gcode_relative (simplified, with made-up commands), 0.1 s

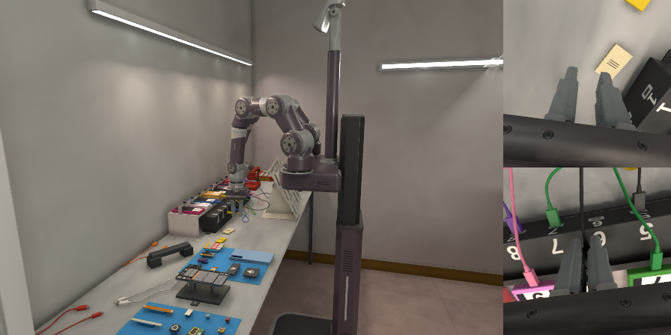R 460 -265 922, 0 0 -100, 1 100 0, 10. L 354 67 899, 0 -1 -100, 99 14 0, 24. Base. Camera -111 1429 1408, 27 -94 -20, -96 -27 -1

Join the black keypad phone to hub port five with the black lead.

T1 G91 G1 X0.0 Y0.0 Z0.0 A0.0 B0.0 C0.0 S0.4
T2 G91 G1 X-0.4 Y0.8 Z-0.3 A0.0 B0.0 C-0.3 S24.3
